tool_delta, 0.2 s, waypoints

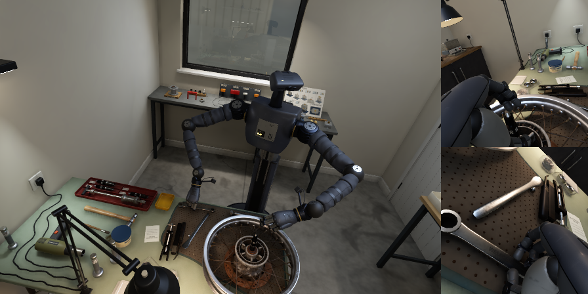R -36 1154 1070, 0 100 0, -16 0 -99, 6, tips 17 32 106, 18 61 110, 6 44 68, -10 41 61, -22 40 55. L 305 875 755, -49 83 25, 82 34 46, 44, tips 15 -17 124, 23 -76 126, 6 -77 125, -10 -40 66, -21 -39 60. Base. Camera 1157, 6 54 84, 99 -11 0

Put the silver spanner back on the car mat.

R499500502500500500498t500500500i500498498m500500500r500500500l500500500 L468516490514526464501t500500500m501501500r500500500l500500500 B500500500
